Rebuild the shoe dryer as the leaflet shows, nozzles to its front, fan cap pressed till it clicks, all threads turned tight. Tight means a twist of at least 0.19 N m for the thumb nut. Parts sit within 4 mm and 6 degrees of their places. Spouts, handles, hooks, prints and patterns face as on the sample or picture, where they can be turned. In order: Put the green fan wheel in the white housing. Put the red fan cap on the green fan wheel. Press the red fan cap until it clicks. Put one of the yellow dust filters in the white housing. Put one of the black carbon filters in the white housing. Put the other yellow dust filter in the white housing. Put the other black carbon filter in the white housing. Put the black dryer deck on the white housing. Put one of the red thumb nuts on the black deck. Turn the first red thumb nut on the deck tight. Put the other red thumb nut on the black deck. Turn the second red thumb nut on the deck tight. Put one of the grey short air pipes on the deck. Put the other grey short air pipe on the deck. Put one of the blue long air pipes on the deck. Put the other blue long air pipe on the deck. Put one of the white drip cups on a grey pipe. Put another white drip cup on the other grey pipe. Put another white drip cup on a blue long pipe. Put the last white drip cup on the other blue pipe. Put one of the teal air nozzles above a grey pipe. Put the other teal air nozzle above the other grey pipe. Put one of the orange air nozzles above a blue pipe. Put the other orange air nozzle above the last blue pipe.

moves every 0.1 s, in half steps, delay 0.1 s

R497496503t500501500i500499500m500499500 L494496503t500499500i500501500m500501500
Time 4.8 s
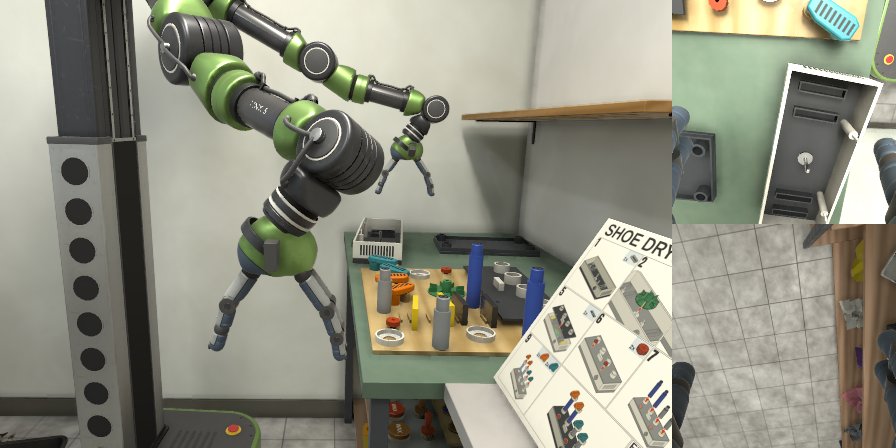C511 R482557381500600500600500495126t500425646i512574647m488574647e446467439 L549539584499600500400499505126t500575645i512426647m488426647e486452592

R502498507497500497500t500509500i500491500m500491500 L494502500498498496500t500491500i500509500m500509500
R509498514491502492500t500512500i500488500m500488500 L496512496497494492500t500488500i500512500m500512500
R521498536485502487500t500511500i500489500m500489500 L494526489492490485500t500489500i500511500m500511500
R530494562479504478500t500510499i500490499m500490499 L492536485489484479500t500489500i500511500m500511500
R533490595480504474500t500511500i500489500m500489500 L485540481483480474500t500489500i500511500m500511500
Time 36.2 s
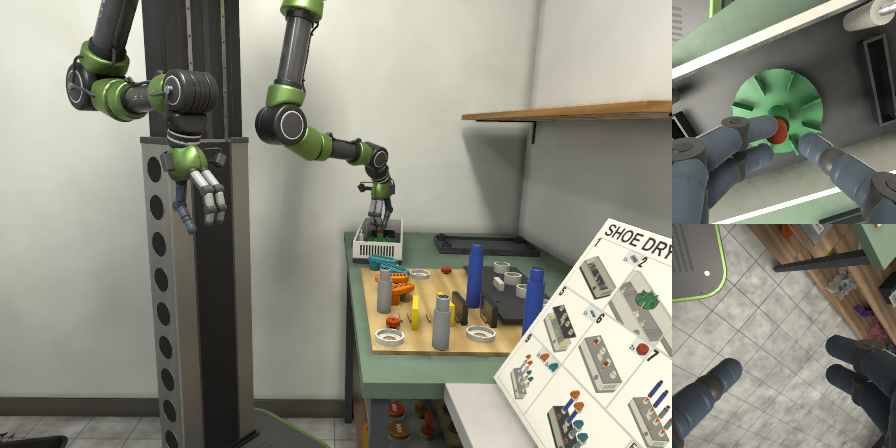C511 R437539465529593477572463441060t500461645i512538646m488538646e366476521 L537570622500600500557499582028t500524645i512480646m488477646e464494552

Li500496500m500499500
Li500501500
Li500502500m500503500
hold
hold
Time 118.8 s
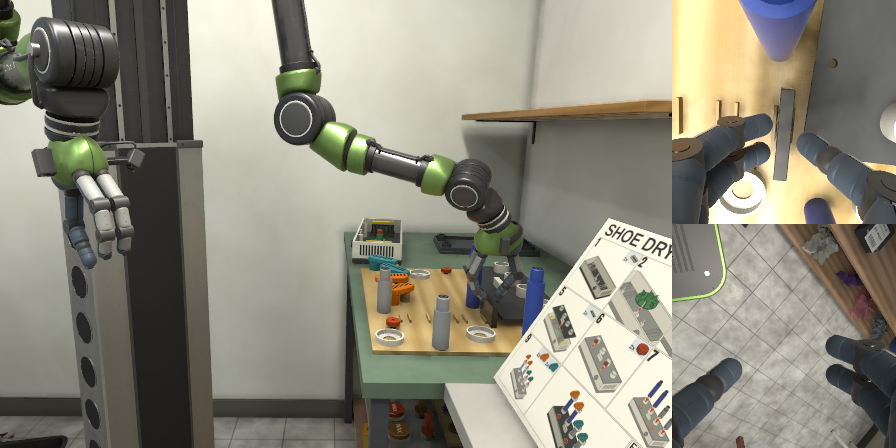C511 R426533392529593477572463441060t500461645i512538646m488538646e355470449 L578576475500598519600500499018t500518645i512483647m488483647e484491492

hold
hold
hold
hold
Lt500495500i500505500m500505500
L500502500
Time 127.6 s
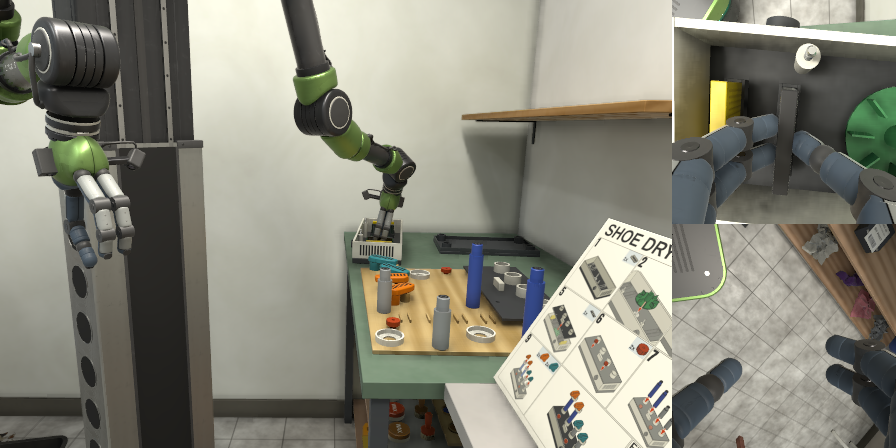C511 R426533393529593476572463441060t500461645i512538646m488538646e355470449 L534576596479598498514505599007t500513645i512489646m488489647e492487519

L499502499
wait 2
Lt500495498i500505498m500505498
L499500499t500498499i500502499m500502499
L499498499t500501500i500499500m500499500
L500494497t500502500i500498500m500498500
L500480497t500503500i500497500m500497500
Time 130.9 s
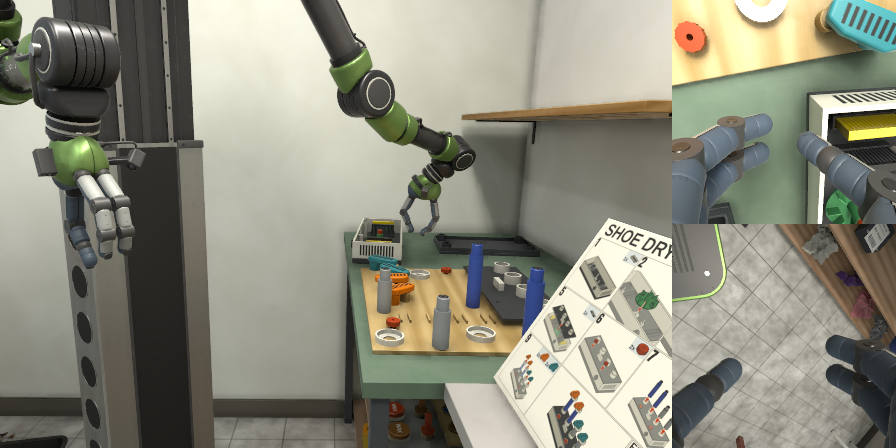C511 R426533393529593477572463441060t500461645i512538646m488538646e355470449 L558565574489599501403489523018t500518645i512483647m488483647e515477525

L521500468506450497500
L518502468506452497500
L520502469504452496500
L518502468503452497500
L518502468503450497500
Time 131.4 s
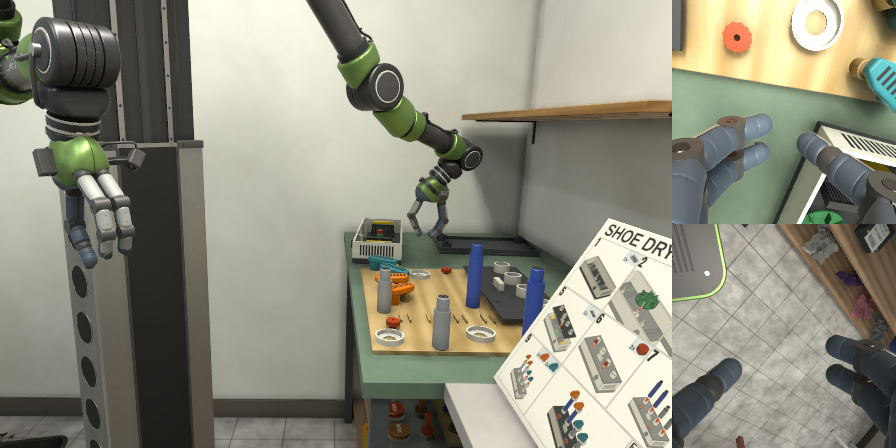C511 R426533393529593477572463441060t500461645i512538646m488538646e355470449 L563566568490600502401490488018t500518645i512483647m488483647e520473527

L517502467503450497500
L514502467503450497500
L514502467504454496500
L509500476503466497500
hold
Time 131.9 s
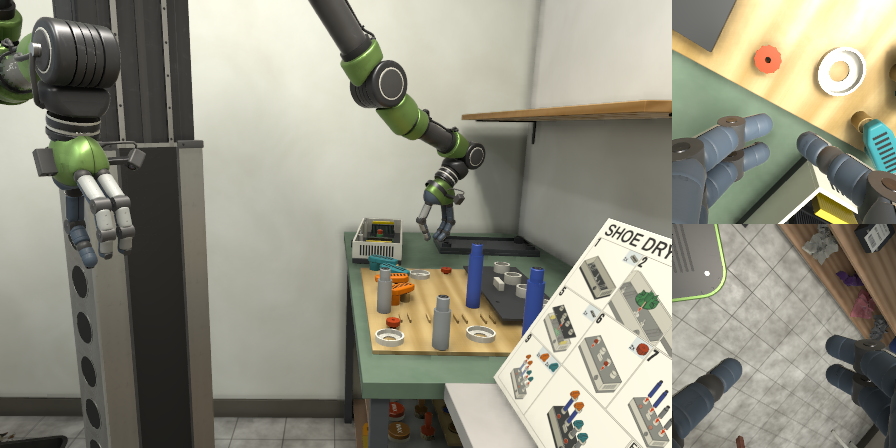C511 R426533393529593477572463441060t500461645i512538646m488538646e355470449 L567566561492600501412493453018t500518645i512483647m488483647e522472528

hold
hold
hold
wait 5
L502500489501484499500
L507502477501468499500
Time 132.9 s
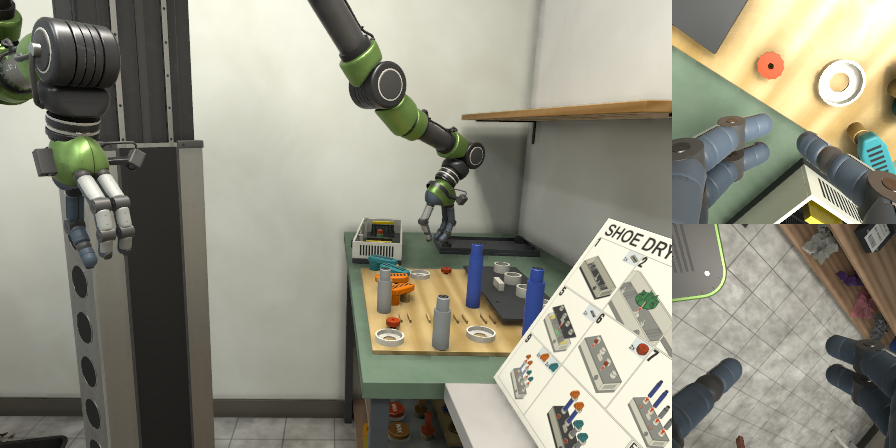C511 R426533393529593477572463441060t500461645i512538646m488538646e355470449 L567566560492600501414494450018t500518645i512483647m488483647e522472528

L511502467503456497500
L512502463503452497500
L512502463503450497500
L514502464503450497500
L514504464503450497500
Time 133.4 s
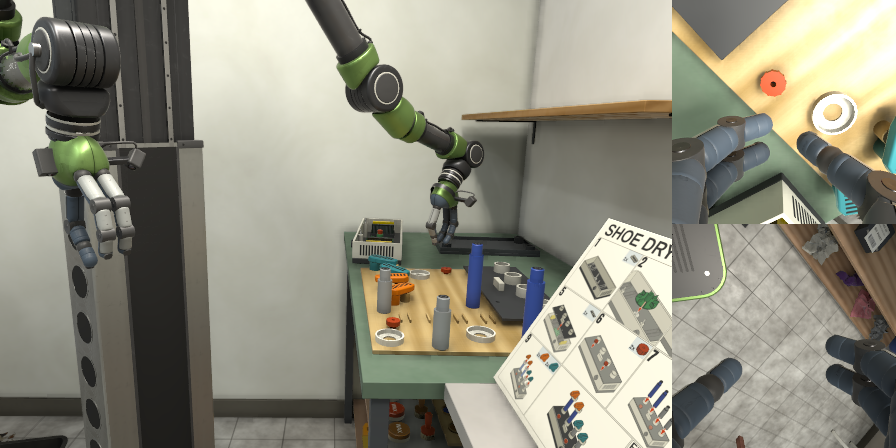C511 R426533393529593477572463441060t500461645i512538646m488538646e355470449 L570567554493600501433496426018t500518645i512483647m488483647e519475525

L515502465503452497500
L514502464503452497500
L515502465503450497500
L514502464500450497500
L515502465500450497500
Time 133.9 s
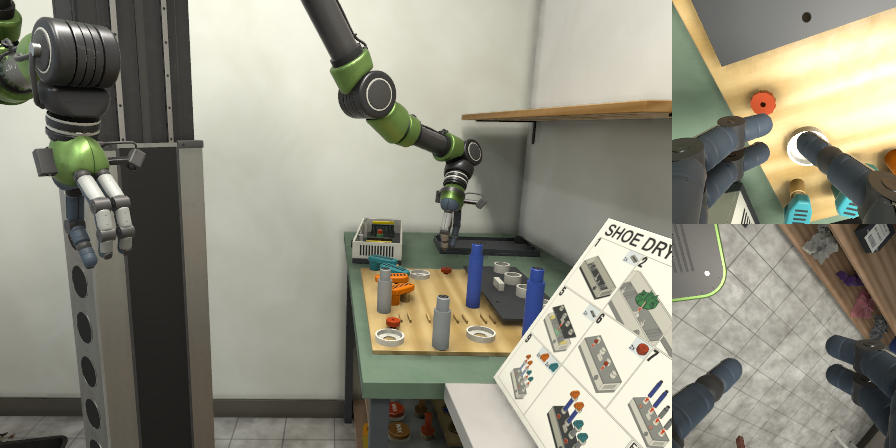C511 R426533393529593477572463441060t500461645i512538646m488538646e355470449 L573568546494600501463499407018t500518645i512483647m488483647e514478521

L515500465501450496500
L515500465503450497500
L516500468503450497500
L517500467501452499500
L517500467500452497500
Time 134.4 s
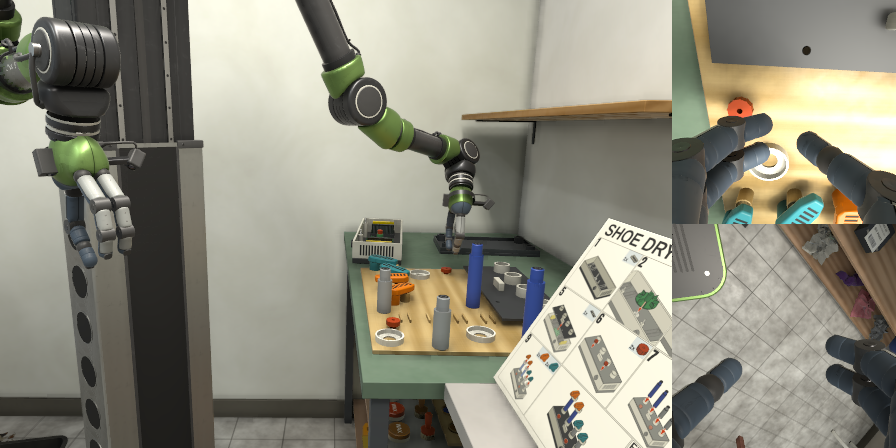C511 R426533393529593477572463441060t500461645i512538646m488538646e355470449 L577569540496600501498501400018t500518645i512483647m488483647e509482517

L518498468500452497500
L517498467501450496500
L518496468503450497500
L517498467501450499500
L518496468501450499500
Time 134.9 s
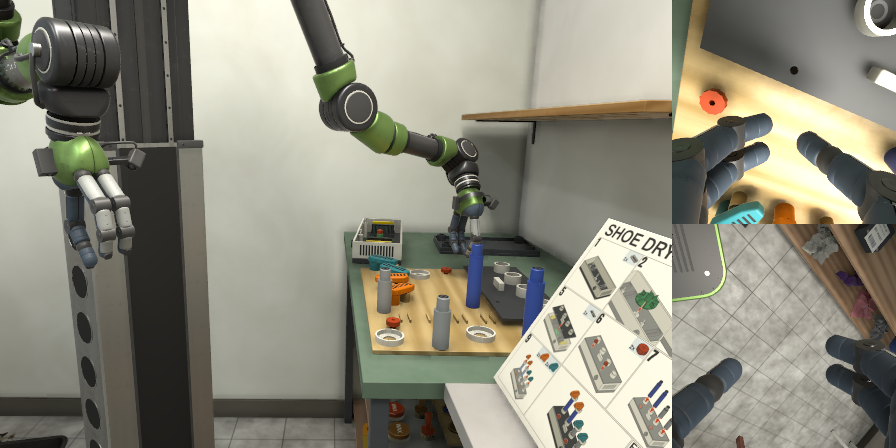C511 R426533393529593477572463441060t500461645i512538646m488538646e355470449 L580569534497600500530501404018t500518645i512483647m488483647e504485513

L517498470500450497500
L520496469501452496500
L520496469500452497500
L521496471501452499500
L520496469501450499500
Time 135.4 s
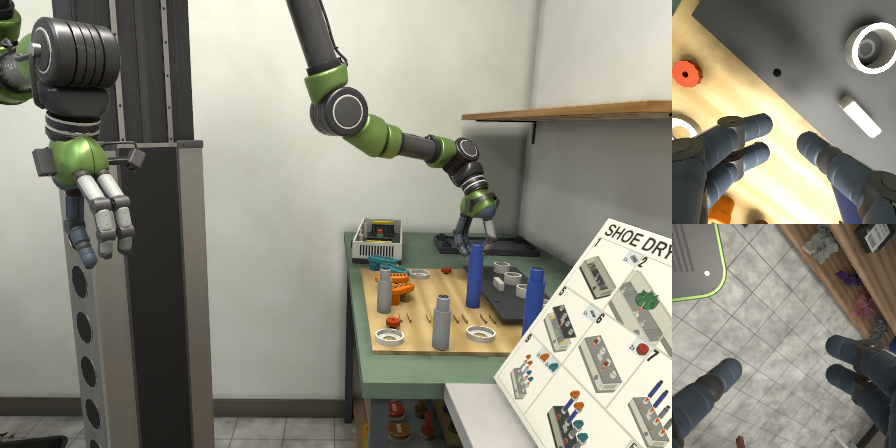C511 R426533393529593477572463441060t500461645i512538646m488538646e355470449 L585568527498600500564501423018t500518645i512483647m488483647e499487508

L520496469501450499500
L520496469501450496500
L520498469500450497500
L519500471500450497500
L521498471501452499500
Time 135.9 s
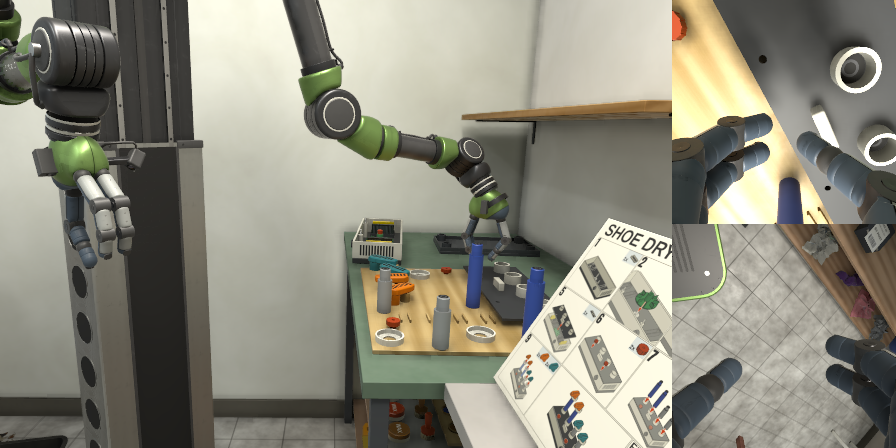C511 R426533393529593477572463441060t500461645i512538646m488538646e355470449 L590568521499600500587501450018t500518645i512483647m488483647e496489504

L520500469501452499500
L520502469501452499500
L519506471500452497500
L516510474500456497500
L512522481500468497500
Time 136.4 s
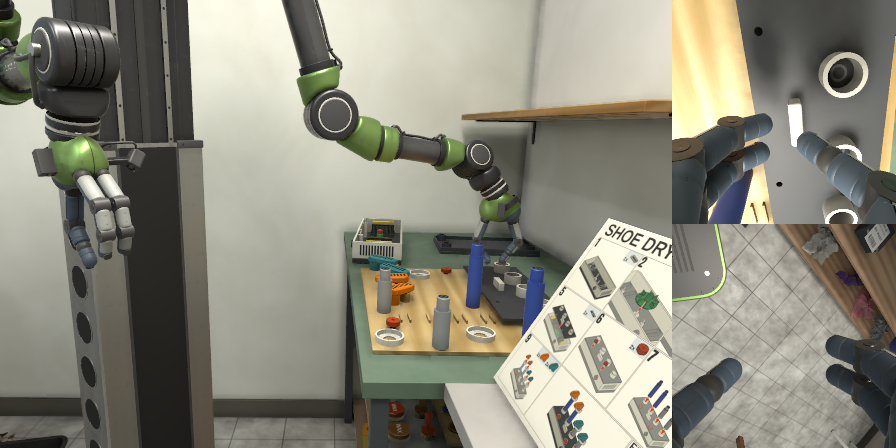C511 R426533393529593477572463441060t500461645i512538646m488538646e355470449 L594569515499600500599501483018t500518645i512483647m488483647e496489501

L506532487501480499500
L503528494
L500516497500496500500
hold
hold
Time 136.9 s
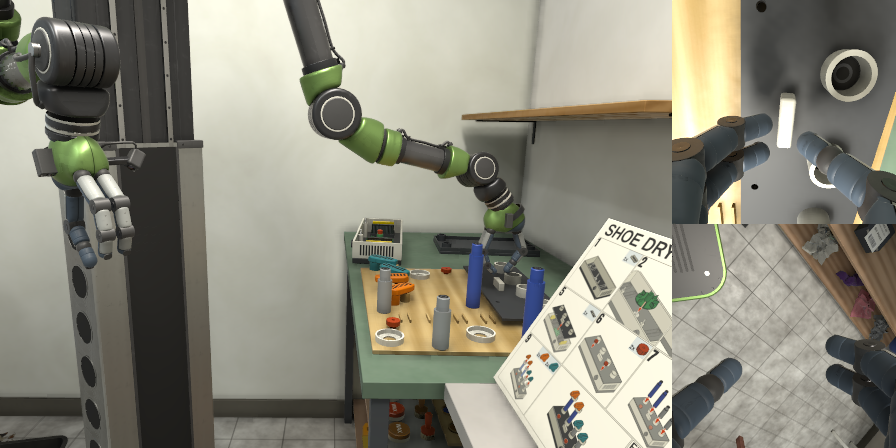C511 R426533393529593477572463441060t500461645i512538646m488538646e355470449 L596574513500600500600500495018t500518645i512483647m488483647e498488501

hold
L499510501t500501500i500499500m500499500
L500524503
L500536503
L499540501
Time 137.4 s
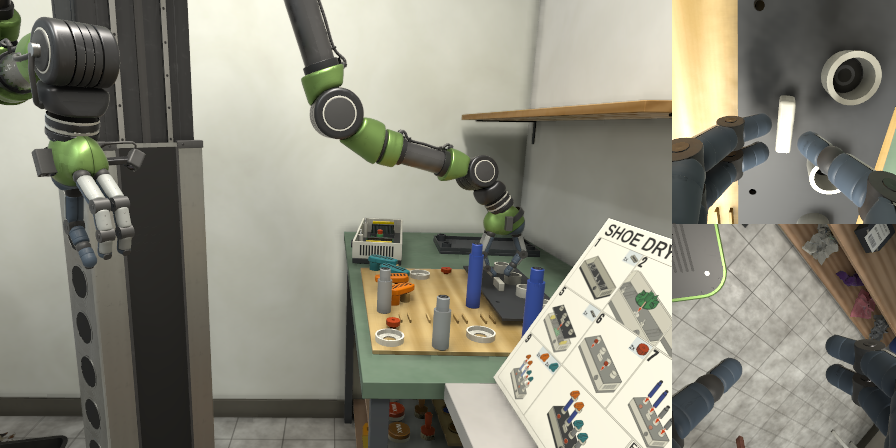C511 R426533392529593477572463441060t500461645i512538646m488538646e355470449 L596577513500600500600500495019t500519645i512482647m488482647e500488501

L497534500
L499524499
L499512499
hold
L497500500
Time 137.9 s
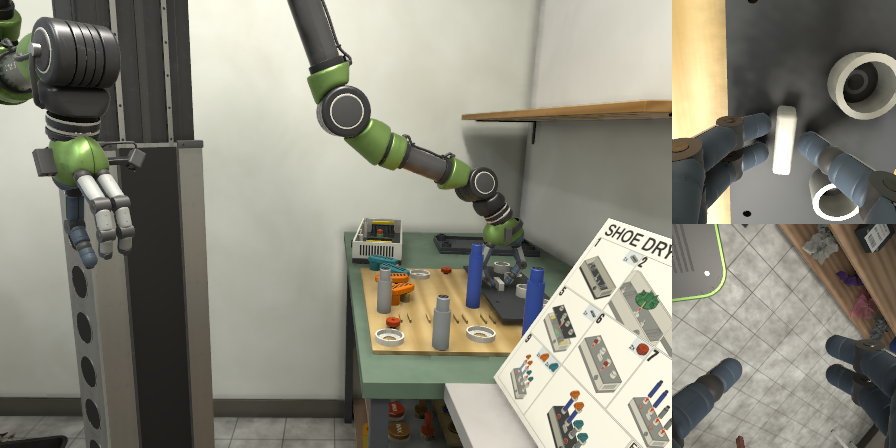C511 R426533393529593477572463441060t500461645i512538646m488538646e355470449 L596582513500600500600500495020t500519645i512482647m488482647e502487501

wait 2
Lt500495500i500506500m500505500
L497500500
Lt500495500m500505500
Lt500495500i500506500m500505500
L499500499t500501500i500501500m500505500
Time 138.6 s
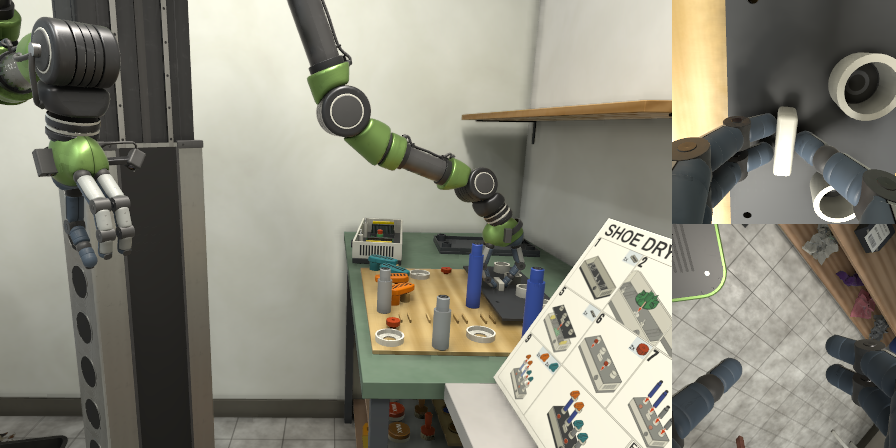C511 R426533393529593477572463441060t500461645i512538646m488538646e355470449 L596582513500600500600500495010t500514646i512487648m488487647e502487501

Lt500498499i500502499m500501499
Lt500490495i500509496m500507496
L500498500t500480491i500515494m500513494
L500484500t500475487i500519491m500518492
L500466503
L503436508t500477488i500519491
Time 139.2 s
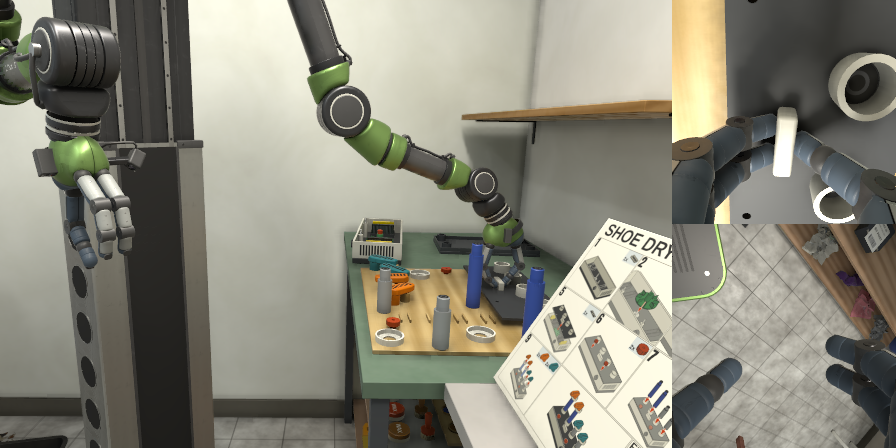C511 R426533393528593477572463441060t500461645i512538646m488538646e355470449 L596581513500600500600500495007t500513645i512489647m488488646e501487501

L506412517
L513396528500498497500
L516398536
L514420535
L513446528500498500500
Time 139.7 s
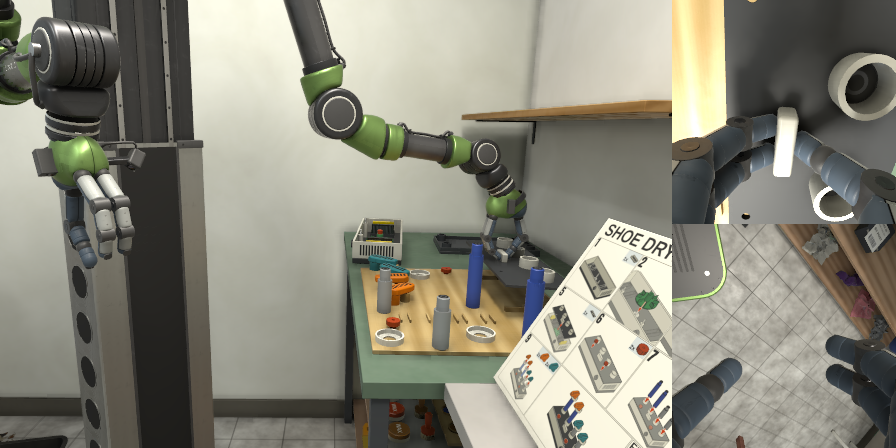C511 R426533393529593477572463441060t500461645i512538646m488538646e355470449 L598563519501600500600499496007t500513645i512489646m488489646e498488502

hold
L502486507
L499494501
hold
hold
B500501501
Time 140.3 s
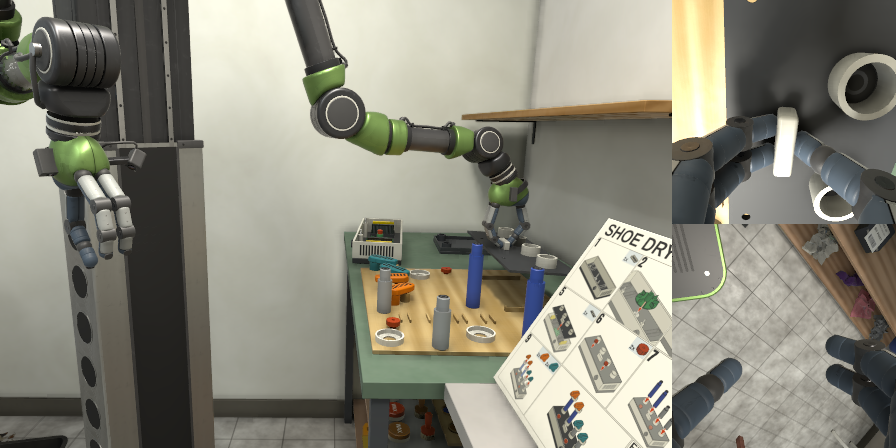C511 R426533393529593477572463441060t500461645i512538646m488538646e355470449 L600560521500600500600500496007t500513645i512489646m488489646e499488503

B498507509
B495518525
B491531543
B488542557
B485549566
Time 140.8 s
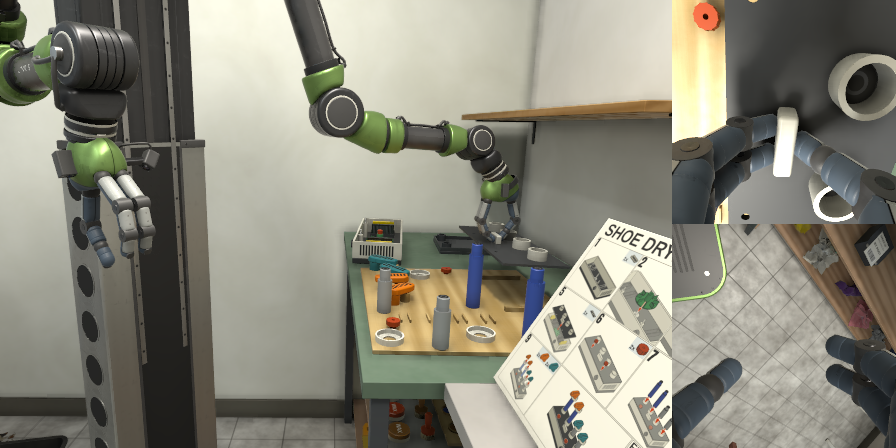C511 R433534397530593479576463446060t500461645i512538646m488538646e359470451 L598559537500600501600500503007t500513645i512489646m488489646e499488514

B484551569
B484549566
B487542558
B490532545
B494520529
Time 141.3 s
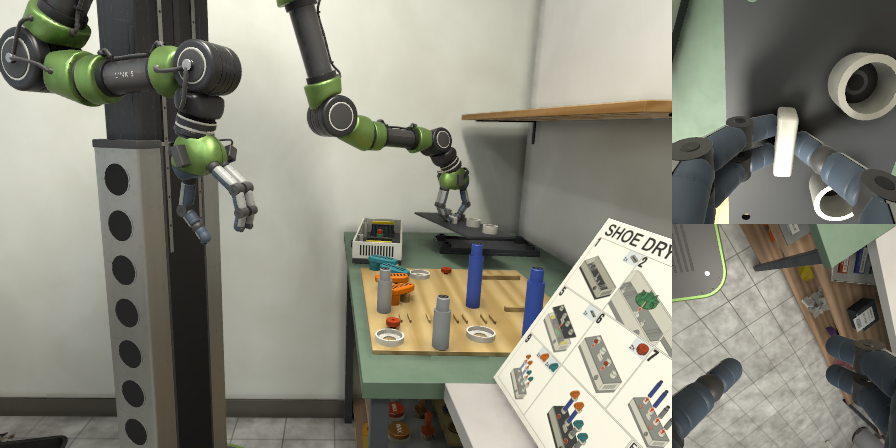C511 R459533432534593486587463467060t500461645i512538646m488538646e375470464 L584561608500600499596500528007t500513645i512489646m488489646e493488560

hold
hold
hold
hold
hold
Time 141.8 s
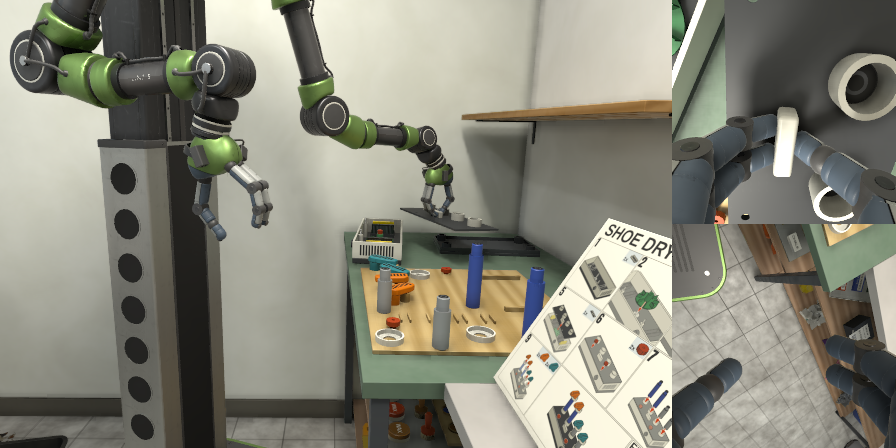C511 R461534434535593488588463469060t500461645i512538646m488538646e375470464 L580559614500600500595500531007t500513645i512489646m488489646e492488563

hold
hold
hold
hold
hold
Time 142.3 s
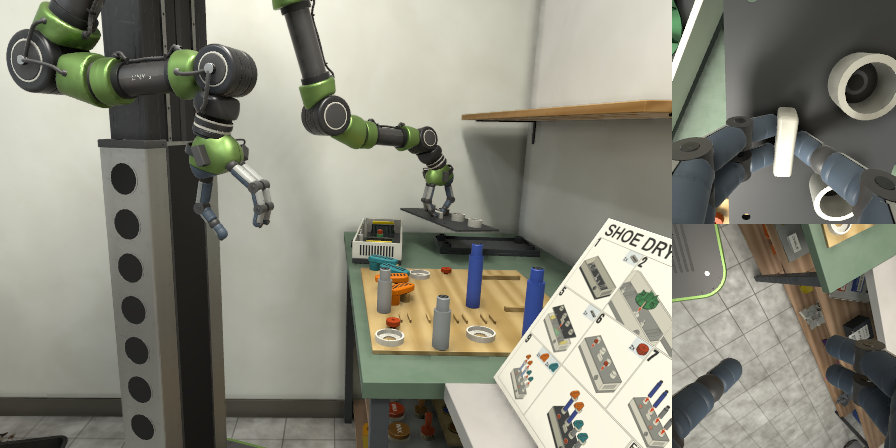C511 R461533435535593488588463470060t500461645i512538646m488538646e375470464 L580560615500600500595500531007t500513645i512489646m488489646e492488563

L497480497
L493468499500502500500
L469468493501510499500
L437480483500522497500
L404502472500534497500
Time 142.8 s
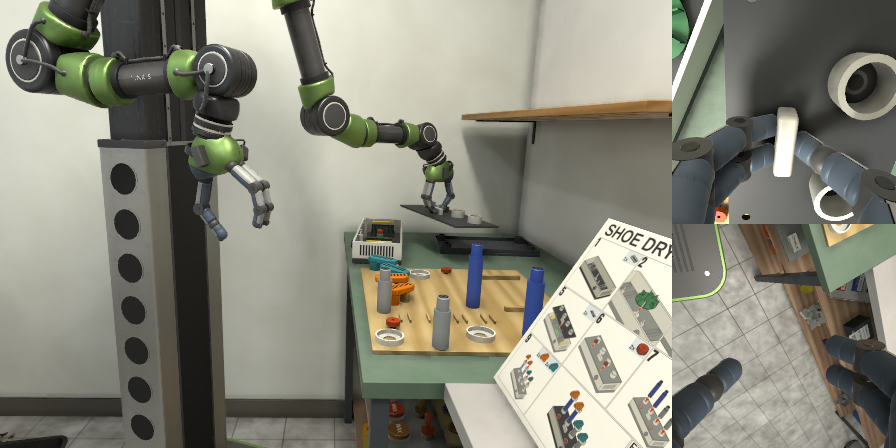C511 R461533435535593488588463469060t500461645i512538646m488538646e375470463 L578556614500600500596500528007t500513645i512489646m488489646e488489561

L385512465500540497500
L375512462501544499500
L372504462501544499500
L378498464500542497500
L391500468500538497500
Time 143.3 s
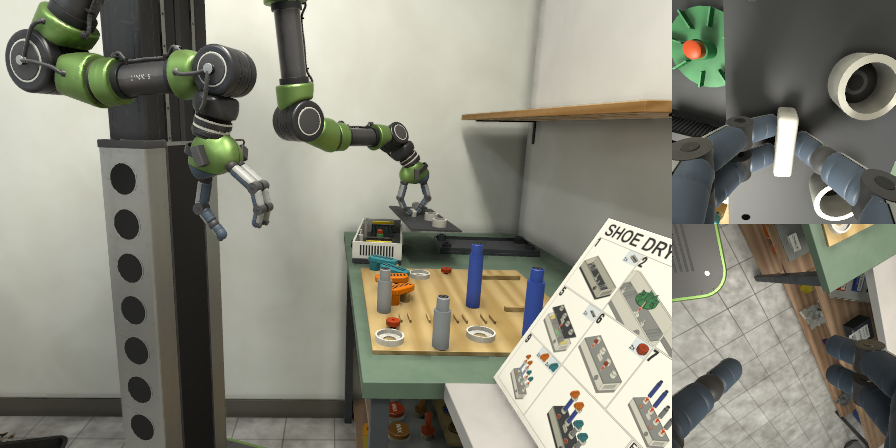C511 R461533435535593488588463469060t500461645i512538646m488538646e375470463 L554558607501600500600499500007t500513645i512489646m488489646e470492549

L425514478
L461526489500514500500
L487526496
hold
hold
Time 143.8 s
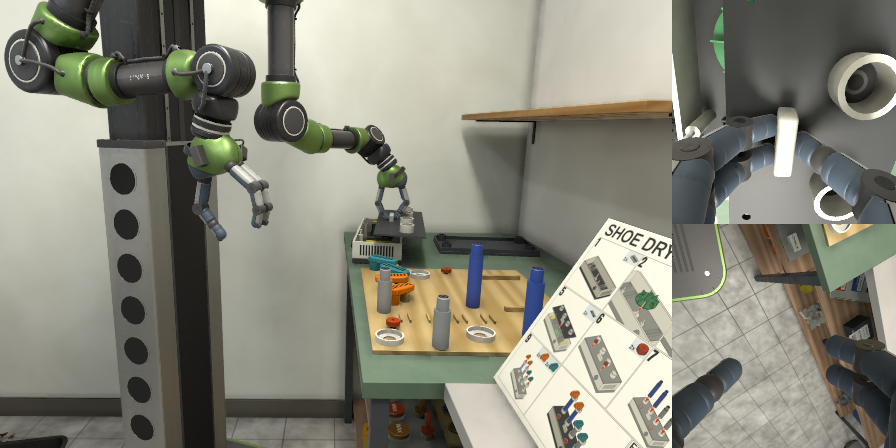C511 R461533435535593488588463469060t500461645i512538646m488538646e375470463 L543562604502600500599498485007t500513645i512489646m488489646e466492545

hold
hold
L484498518
L469502537500498497500
L458504551
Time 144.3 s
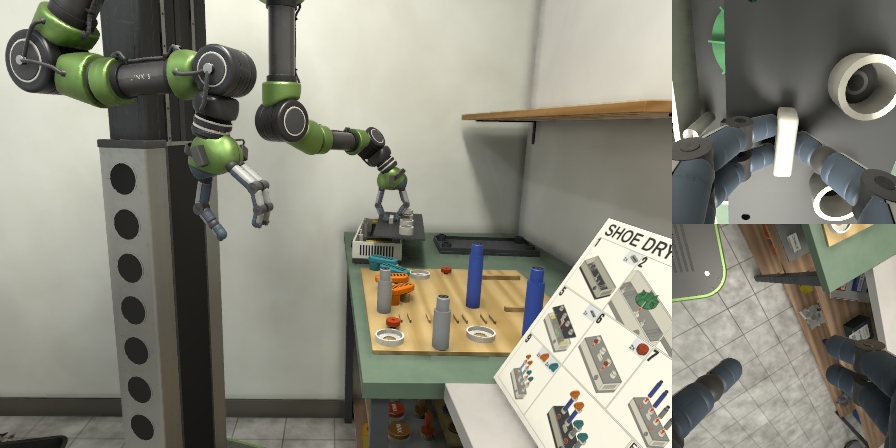C511 R461533435535593488588463469060t500461645i512538646m488538646e375470463 L542562604502600500599498485007t500513645i512489646m488489646e466492545

L456504554
L458502551500500497500
L461502548500500497500
L465502541
L469502537500500497500
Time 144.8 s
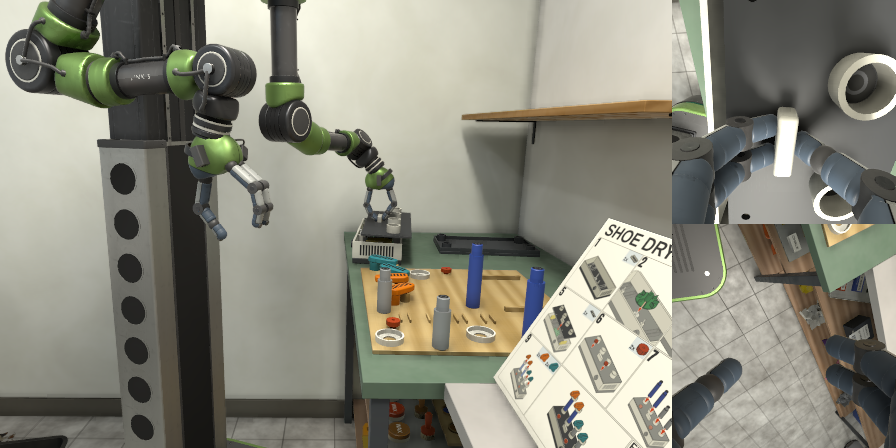C511 R461533435535593488588463469060t500461645i512538646m488538646e375470464 L533564616504600499599496486007t500513645i512489646m488489646e468492548

L476500529
L481500523
hold
L493500505
L497504500
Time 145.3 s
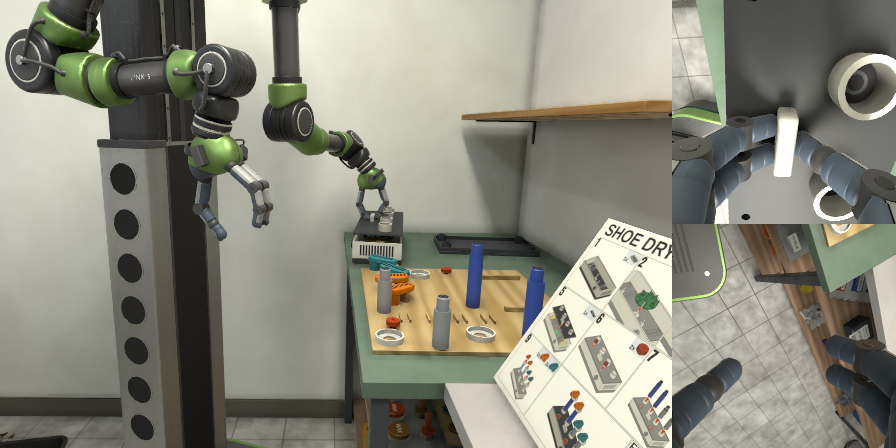C511 R461533435535593488588463469060t500461645i512538646m488538646e375470464 L529565622505600499599495486007t500513645i512489646m488489646e470492550

L499508499
L499514499
L499516499
L499520499
L499520499
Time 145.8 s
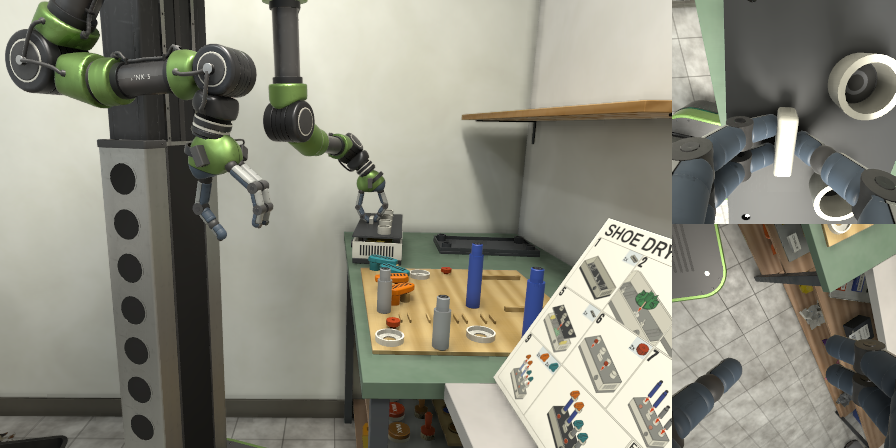C511 R461533435535593488588463469060t500461645i512538646m488538646e375470463 L529568622505600499599495486007t500513645i512489646m488489646e470492550

hold
hold
hold
L501500499t500483492i500515494m500513495
Lt500494497i500505498m500505498
L501498499t500501500i500499500m500499500
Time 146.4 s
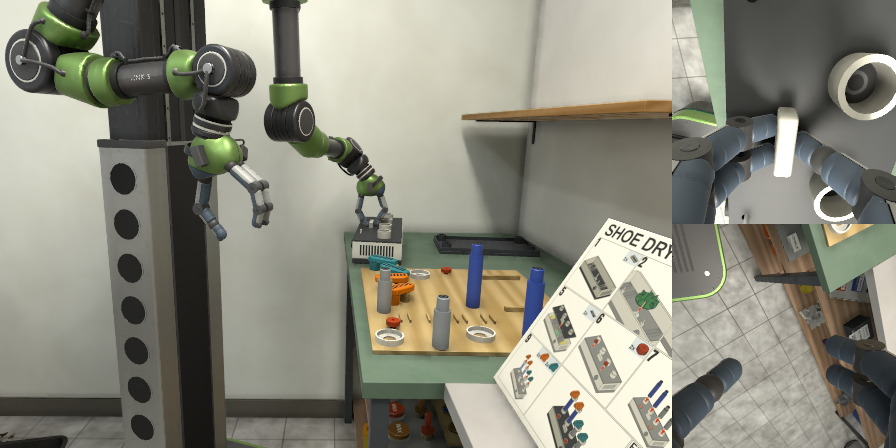C511 R461533435535593488588463469060t500461645i512538646m488538646e375470463 L529570622505600499599495486008t500514645i512489646m488488646e470492551

L499494499t500502500i500498500m500498500
L500482497t500503500i500497500m500497500
L503466494t500503500i500497500m500497500
L519452471i500497500m500497500
L536446443499502501500t500501500i500497500m500497500
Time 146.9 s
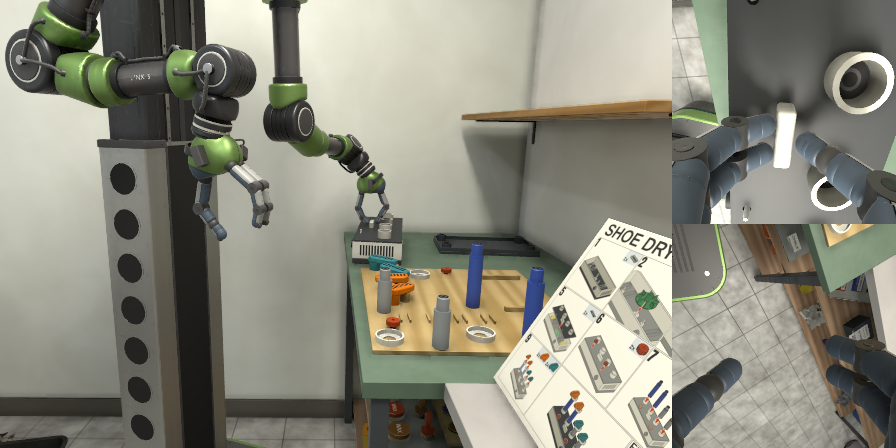C511 R461533435535593488588463469060t500461645i512538646m488538646e375470463 L530566621505600499599495486016t500518645i512485647m488485646e469492549

L553448416499504501500
L565454399500506503500i500498500
L570466391501506501500t500501500
L573478388501506501500m500499500
L574492386500506500500
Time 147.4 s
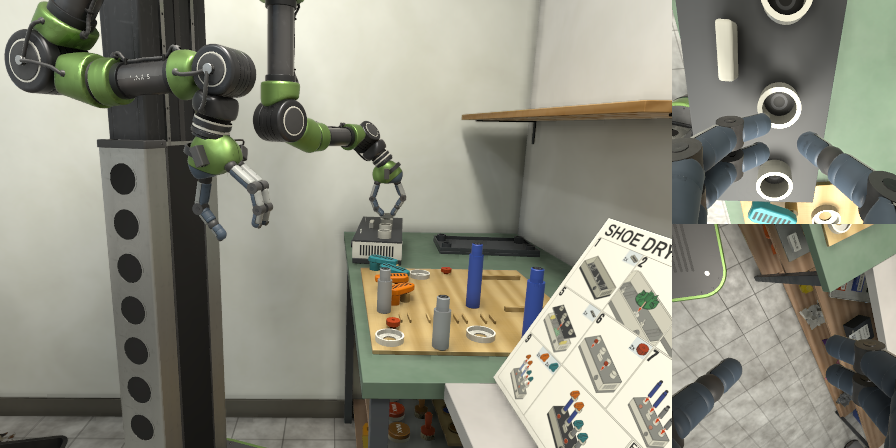C511 R461533435535593488588463469060t500461645i512538646m488538646e375470463 L543557601503600500598497483019t500519645i512482647m488483646e464492543

L574504386499506501500
L574516386499506501500
L574524386499506501500
L574532389
L574536389500504500500
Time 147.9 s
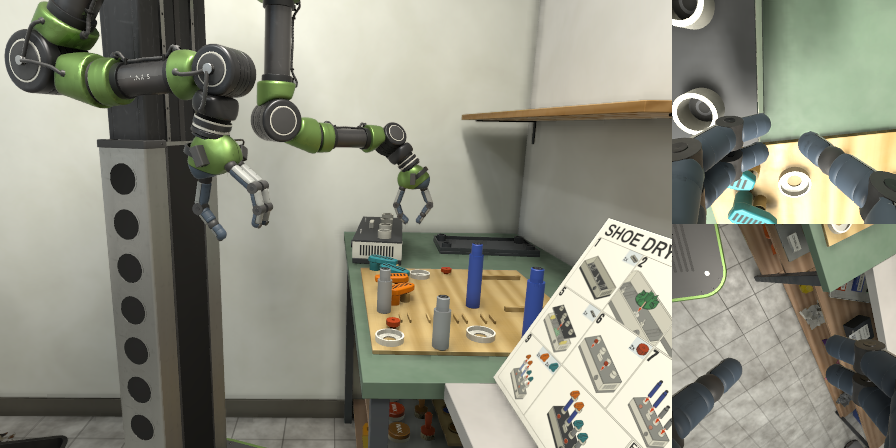C511 R461533435535593488588463469060t500461645i512538646m488538646e375470463 L558560578501600500598499479020t500519645i512482647m488482646e463492546

L573542391500502500500
L570546394
L564554404
L553560418500498500500
L534560445
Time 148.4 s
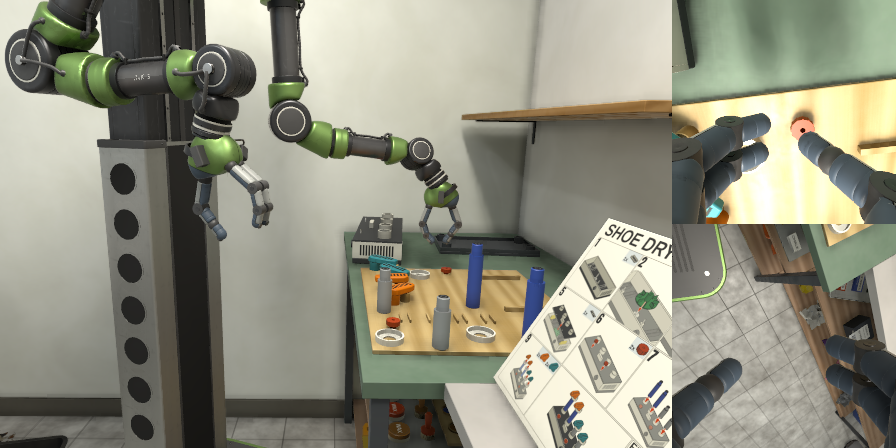C511 R461533435535593488588463469060t500461645i512538646m488538646e375470463 L572570557500600500598500478020t500519645i512482647m488482646e472492549

L517552472
L504536490
hold
hold
hold
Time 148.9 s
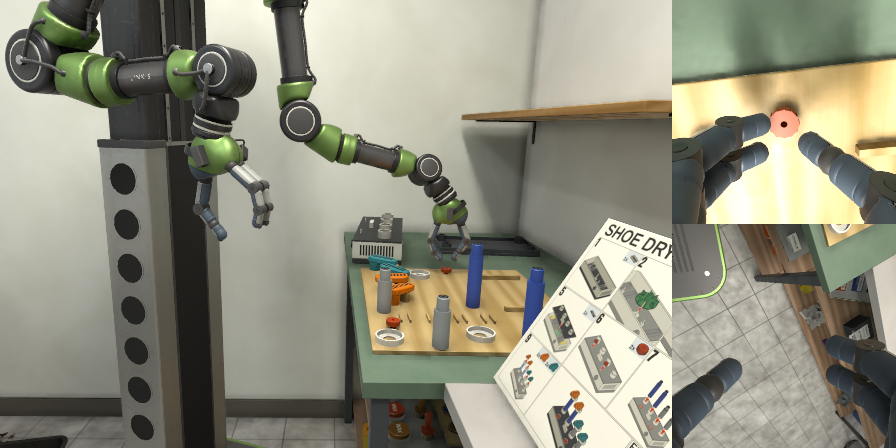C511 R461533435535593488588463469060t500461645i512538646m488538646e375470463 L575578553500600501598500479020t500519645i512482647m488482646e477492549

hold
hold
hold
L500500503
hold
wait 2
